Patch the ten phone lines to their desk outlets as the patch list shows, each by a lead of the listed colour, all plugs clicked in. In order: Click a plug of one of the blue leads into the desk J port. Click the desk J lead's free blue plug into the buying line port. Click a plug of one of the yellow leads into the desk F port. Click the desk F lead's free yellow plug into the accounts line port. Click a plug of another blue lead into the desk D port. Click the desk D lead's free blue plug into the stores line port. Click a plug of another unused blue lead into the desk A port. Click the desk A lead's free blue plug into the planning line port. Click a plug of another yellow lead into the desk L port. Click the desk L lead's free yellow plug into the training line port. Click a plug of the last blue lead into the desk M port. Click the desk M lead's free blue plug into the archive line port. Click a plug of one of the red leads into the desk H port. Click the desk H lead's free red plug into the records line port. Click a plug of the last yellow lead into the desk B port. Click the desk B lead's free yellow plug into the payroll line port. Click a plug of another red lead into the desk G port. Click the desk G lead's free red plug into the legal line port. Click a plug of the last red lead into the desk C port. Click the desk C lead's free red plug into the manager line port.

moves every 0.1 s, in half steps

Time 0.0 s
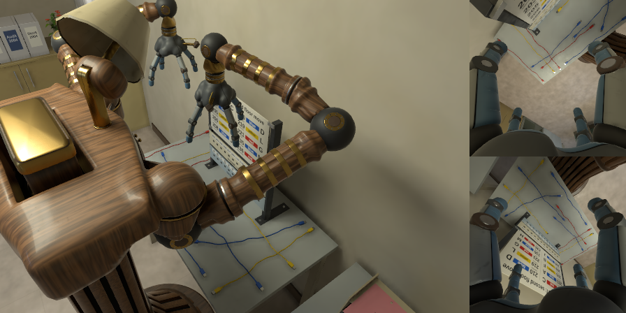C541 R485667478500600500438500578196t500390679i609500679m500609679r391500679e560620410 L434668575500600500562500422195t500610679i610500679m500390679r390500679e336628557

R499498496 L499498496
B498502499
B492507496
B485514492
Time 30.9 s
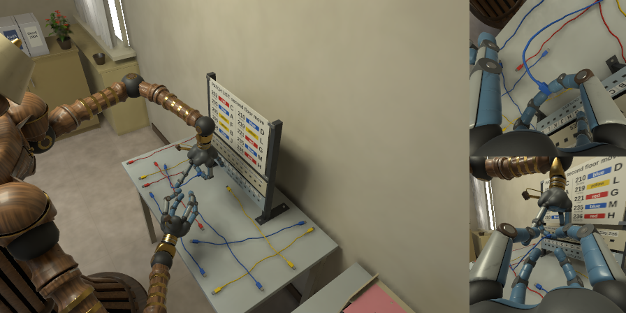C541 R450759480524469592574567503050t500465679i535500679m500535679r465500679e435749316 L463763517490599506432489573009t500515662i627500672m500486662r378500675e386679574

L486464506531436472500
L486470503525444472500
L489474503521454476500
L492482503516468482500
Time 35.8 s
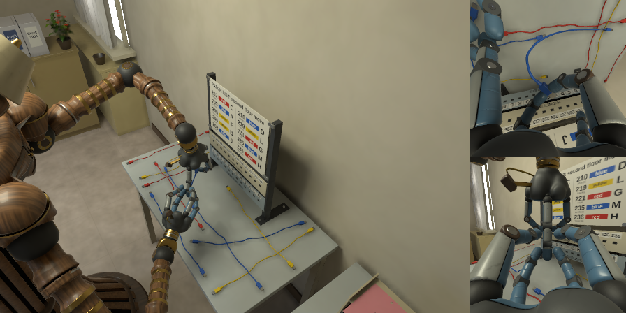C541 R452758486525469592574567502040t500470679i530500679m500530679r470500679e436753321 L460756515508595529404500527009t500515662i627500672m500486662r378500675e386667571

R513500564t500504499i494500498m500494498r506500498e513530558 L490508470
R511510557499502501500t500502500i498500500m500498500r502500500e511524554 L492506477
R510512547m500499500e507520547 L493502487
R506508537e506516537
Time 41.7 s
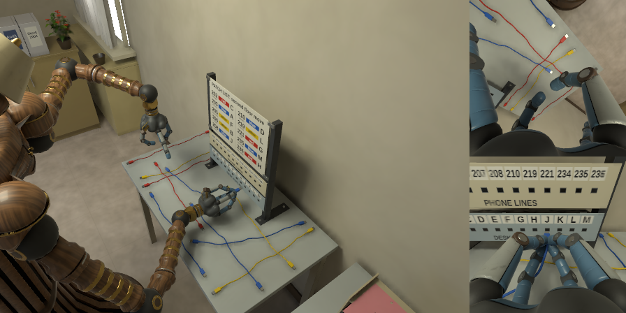C541 R500794516582500557540570442002t500489677i511500677m500510677r488500678e426781373 L405758568501600500415500447021t500520663i646500657m500480663r354500657e306675598

R506498503496502499500
R511496506492504497500
R514496508489504497500
R511498508492502500500
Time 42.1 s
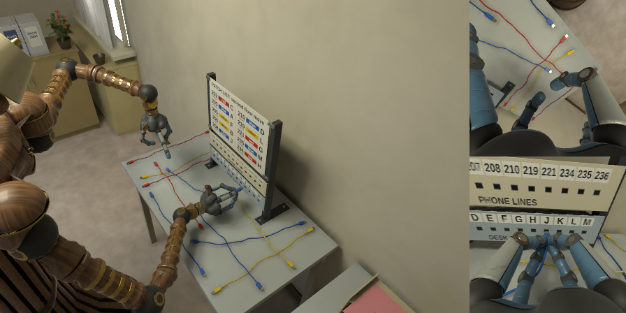C541 R502794517583502555540567437002t500489677i511500677m500510677r488500678e429780376 L405758568501600500415500447021t500520663i646500657m500480663r354500657e306675598

R510498504497502500500
R508498503
R506498503e513490510
R507498504
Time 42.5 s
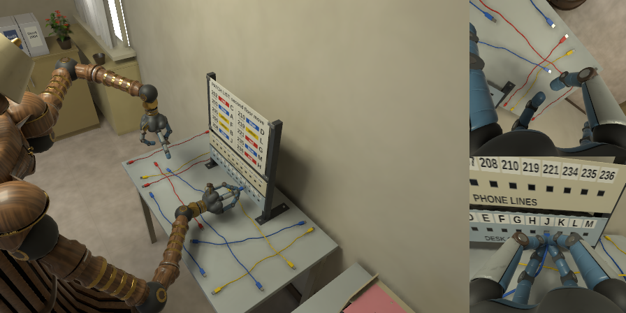C541 R505794519584503554539565435002t500489677i511500677m500510677r488500678e430779378 L405758568501600500415500447021t500520663i646500657m500480663r354500657e306675598

R510498504
R511496506
R514496508
R514498508
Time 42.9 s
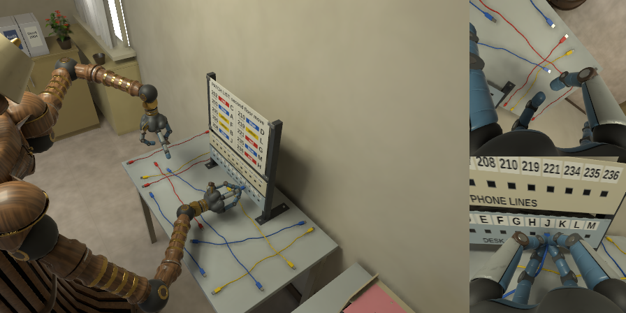C541 R506794521584503554539565435002t500489677i511500677m500510677r488500677e431778380 L405758568501600500415500447021t500520663i646500657m500480663r354500657e306675598

R516498507
hold
hold
R504498499
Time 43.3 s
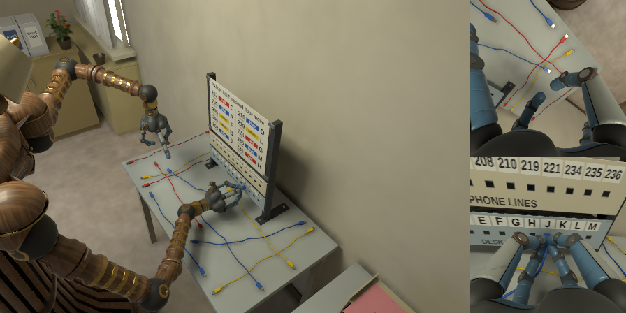C541 R507794521584503554539565435002t500489677i511500677m500511677r488500677e432777381 L405758568501600500415500447021t500520663i646500657m500480663r354500657e306675598

R501498496
R499498496
hold
hold
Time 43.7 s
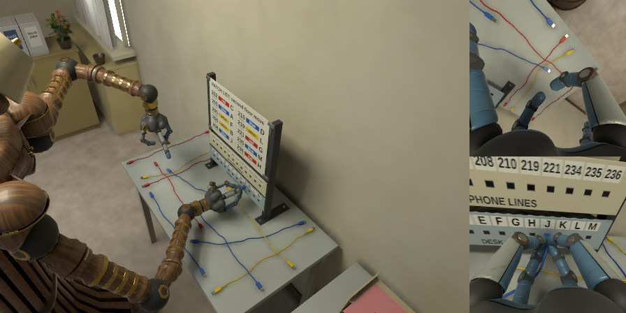C541 R507794521584503554539565435002t500489677i511500677m500511677r488500677e432778381 L405758568501600500415500447021t500520663i646500657m500480663r354500657e306675598

R499498496
R497498494
hold
R496498496m500482489
Rt500506496i489500493m500489493r513500492
Rt500496500i503500499m500503499r499500498
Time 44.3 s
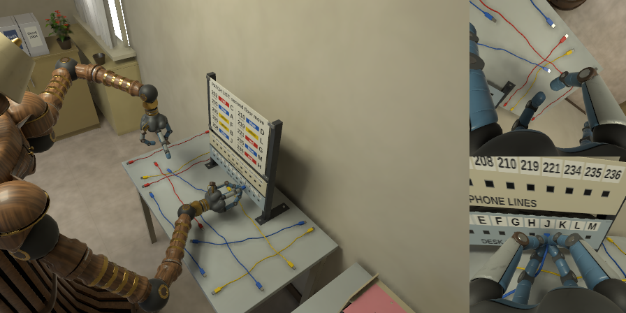C541 R507794521584503554539565435003t500488677i511500677m500510677r488500678e431778381 L405758568501600500415500447021t500520663i646500657m500480663r354500657e306675598

Rt500489502i512500502m500512502r490500501
Rt500488503i514500503m500514503r488500502
Rt500492502r488500503
Ri504500501m500505501r491500502
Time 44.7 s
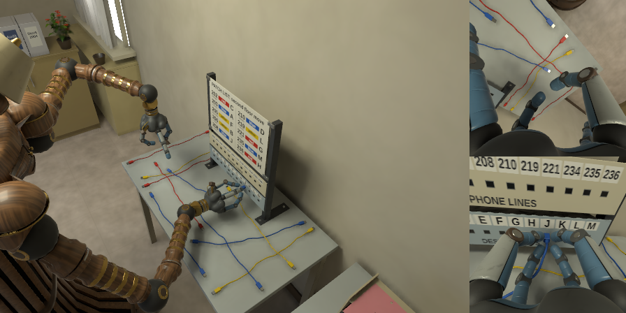C541 R507794521584503554539565435027t500476679i523500679m500523679r477500679e431778380 L405758568501600500415500447021t500520663i646500657m500480663r354500657e306675598

Rm500501500
hold
Rr499501500
Rr500501500
Rr501501500
Rr502500500
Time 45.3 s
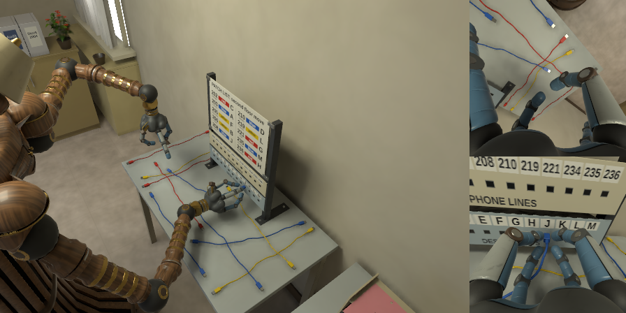C541 R507794521584503554539565435029t500476679i524500679m500524679r473500679e431778380 L405758568501600500415500447021t500520663i646500657m500480663r354500657e306675598

hold
Rr502500499
R499498496t500498500i503500500m500503500r499500499
R489496489t500496500i504500500m500504500r496500499 L500510500
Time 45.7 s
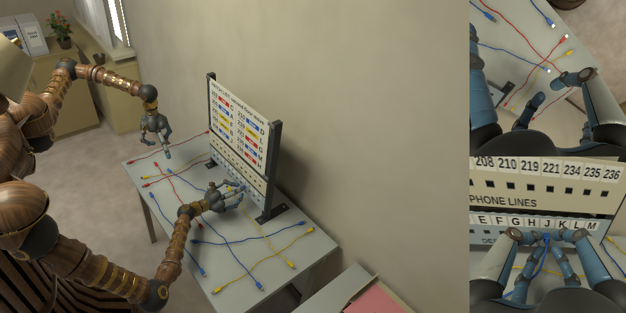C541 R507794521584503554539565435031t500475679i525500679m500525679r474500678e431778380 L405758568501600500415500447021t500520663i646500657m500480663r354500657e306675598

R475494480e494506483 L503526503
R458492469r496500500e487512470 L507552507
R448484459e477516460 L511574511
R449462460e480512460 L510590510
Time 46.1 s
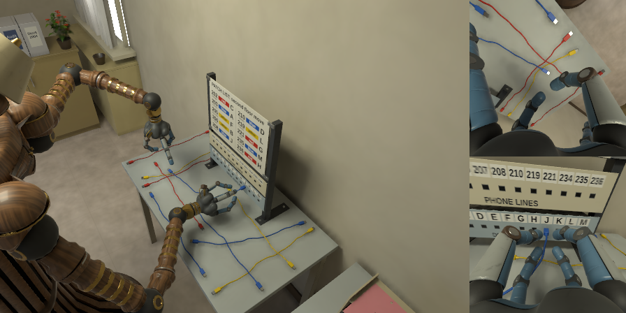C541 R498792515584503554539565435036t500472679i528500679m500528679r470500678e427781373 L407770570500600499415500447021t500520663i646500657m500480663r354500657e308682599

R456434467r500500501e494502469 L507592510
R466412475r501500501e507494479 L506586506
R472398477r502500500e516488487 L503576503
R466394475e517486489 L500572500503500500500
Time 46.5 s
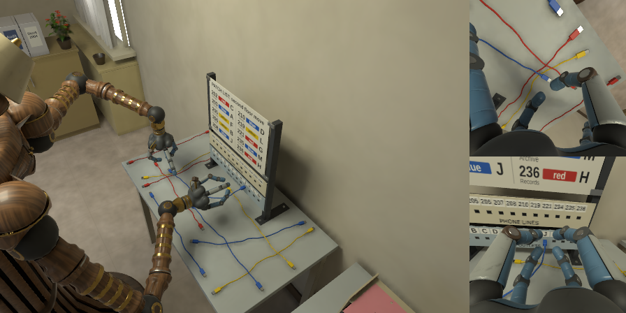C541 R489772509584504554539565435036t500472679i528500679m500528679r471500679e428780367 L408791572500600500415500447021t500520663i646500657m500480663r354500657e311694599

R455398466e513490487 L500572500
R438412452501498499500e500496472 L500572497
R425428439503494497500t500498500i503500500m500503500r498500500e496494453 L500566497
R436454436508486494500t500493500i507500500m500507500r494500500e521466422 L499544496
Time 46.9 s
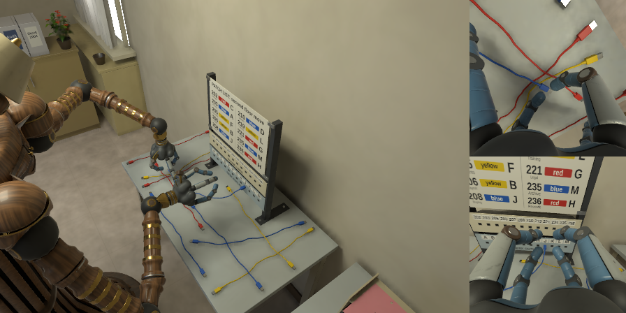C541 R475754498582502558542566438039t500471679i529500679m500529679r471500679e428778359 L408807572499600500415500448021t500520663i646500657m500480663r354500657e313703599

R452484438513478493500e533448397 L497524497
R462498439513474493500e514450387 L499516499
R465504439516470493500e493454383 L499510499
R469510441518466490500e477454378 L499502499
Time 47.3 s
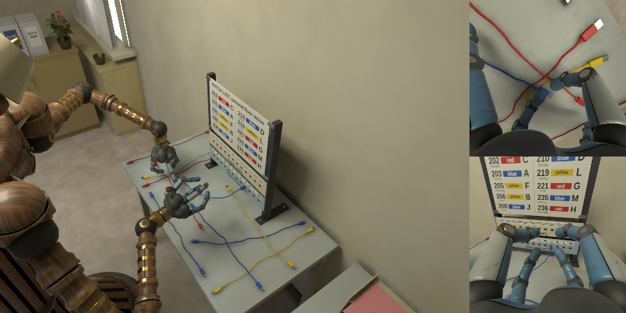C541 R466753486568490573557569456050t500465679i535500679m500535679r466500679e431768335 L408810572500600500415500447021t500520663i646500657m500480663r354500657e313706598

R472516441518462490500
R475518443517464492500
R479516453514470494500 L500498497
R483516463511474494500e455494449
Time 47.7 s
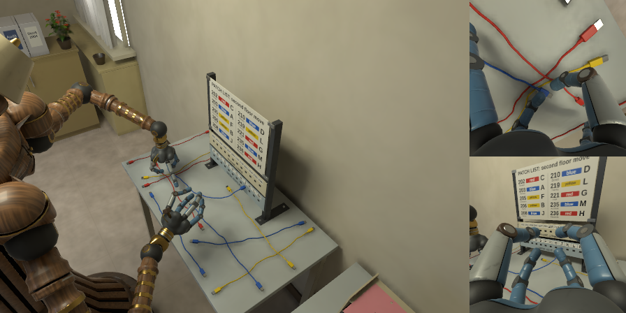C541 R460756475548477584569569479050t500465679i535500679m500535679r466500679e420762314 L408810572500600500415500447021t500520663i646500657m500480663r354500657e313706598

R484516465510476493500e479482459
R486514466508478494500e517458469
R489510472507480496500e544444482
R492506483506486497500e544454493
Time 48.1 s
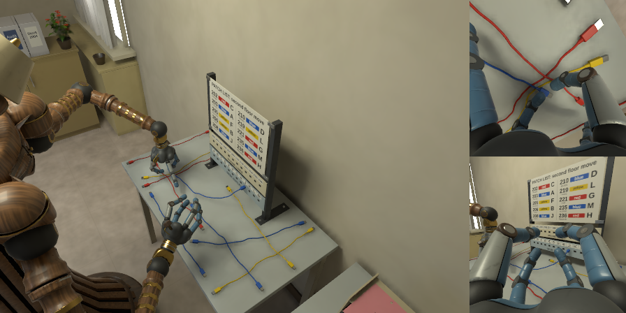C541 R457759470536471589573568492050t500465679i535500679m500535679r466500679e420755306 L408810572500600500415500447021t500520663i646500657m500480663r354500657e313706598

R494502492e525478500
R497500497501498499500e508494503
R499498499e503500503
Re503500503
hold
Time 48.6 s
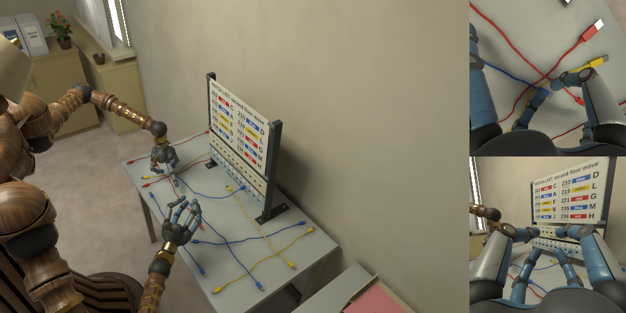C541 R456759469533469589574567496050t500465679i535500679m500535679r466500679e423752306 L408810572500600500415500447021t500520663i646500657m500480663r354500657e313706598

L500500500
L501504507500496500500
L506510517500490500500
L510518524500486500500
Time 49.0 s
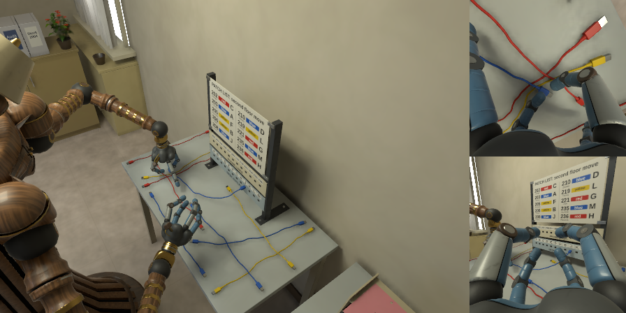C541 R456759469533470589574567496050t500465679i535500679m500535679r466500679e423752306 L409811574500600500417500444021t500520663i646500657m500480663r354500657e314707598

L511522528499484499500
L510520527500484500500
L506518520500488500500
L504518510501494499500
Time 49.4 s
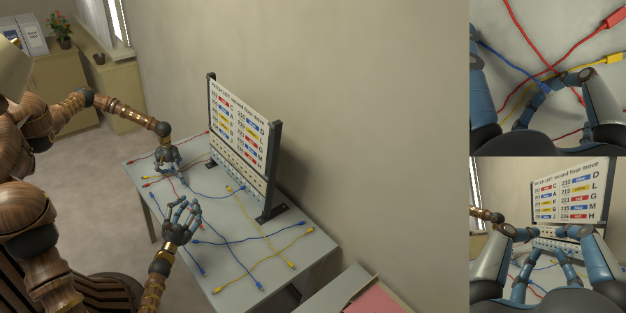C541 R456759469533470589574567496050t500465679i535500679m500535679r466500679e423752306 L412816579499600499424499435021t500520663i646500657m500480663r354500657e315711597

L500516503e507506499
L499514499
L499510499t500497500m500503500
L499506499t500495500m500505500
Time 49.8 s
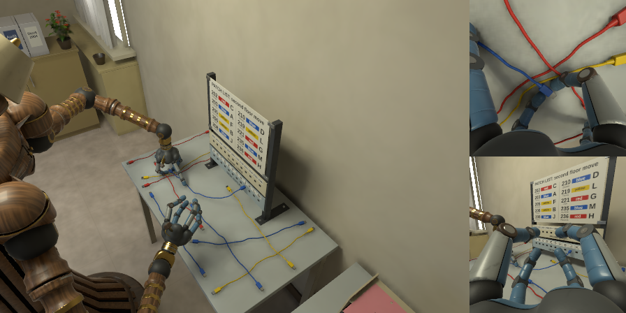C541 R456759469533470589574567496050t500465679i535500679m500535679r466500679e423752306 L412820580500600500424500435019t500519663i646500657m500480663r354500657e316712597

Lm500505500
Lt500501500m500505500
Lt500498499i499500501m500503498r501500501
Lt500494496i495500505m500508494r506500505
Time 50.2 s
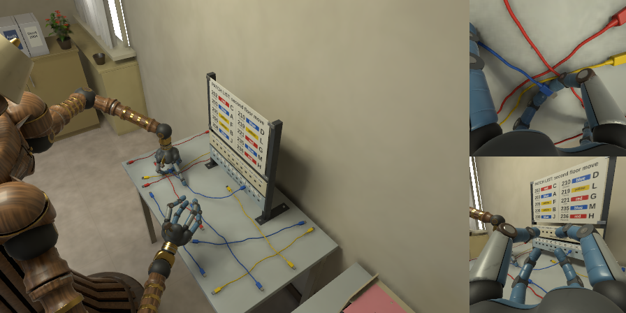C541 R456759469533469589574567496050t500465679i535500679m500535679r466500679e423752306 L412820580500600500424500435013t500517663i646500657m500485663r354500657e316712597

Lt500490494i492500506m500512491r507500506
L500504500t500490493i492500506m500513490r508500506
Lt500491494i492500506r508500506
Li492500506r508500506
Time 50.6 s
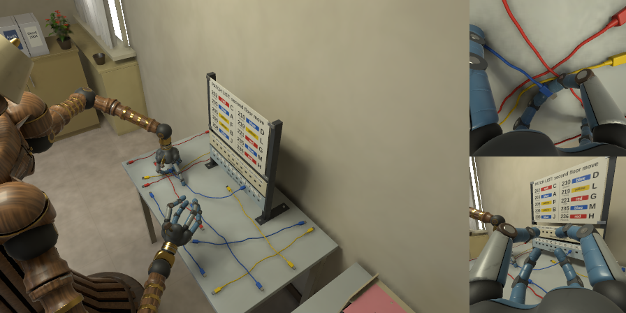C541 R456759469533469589574567496050t500465679i535500679m500535679r466500679e423752306 L412820580500600500424499435009t500515662i638500663m500486661r361500663e316712597

L500502500m500512491r508500506
L500494500i492500506r508500506
L500482497
L504466493i492500505r508500505
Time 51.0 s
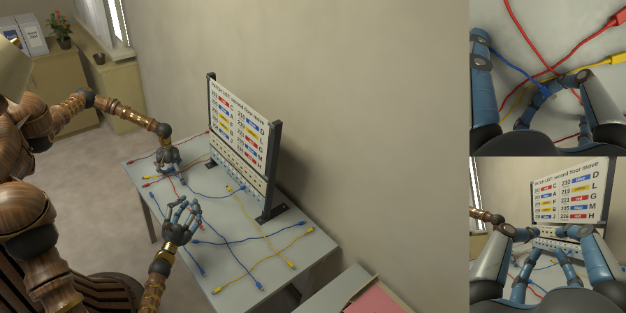C541 R456759469533470589574567496050t500465679i535500679m500535679r466500679e423752306 L412818580500600500424500435009t500515661i632500668m500486661r367500668e315712597

L510448484i492500505r508500505
L518426473i492500505r508500505e518462507
L527410465i492500504r509500505e528448508
L534404458501504501500e538446507
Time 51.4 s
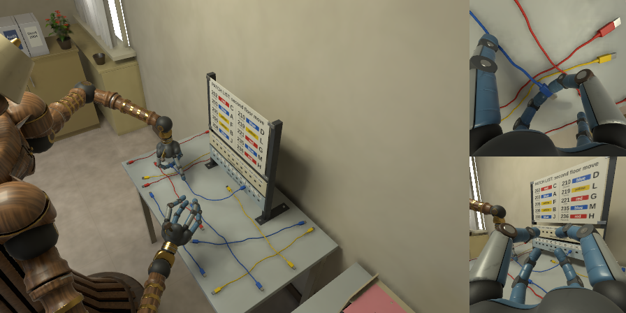C541 R456759469533470589574567496050t500465679i535500679m500535679r466500679e423752306 L415806576500600500424501435009t500515662i624500674m500486661r376500673e318703599

L540406449501508501500e551454503
L551414435504518501500i496500502r503500501e572454499
L561422422508528503500e595452493
L571434412511538503500r503500501e612454484
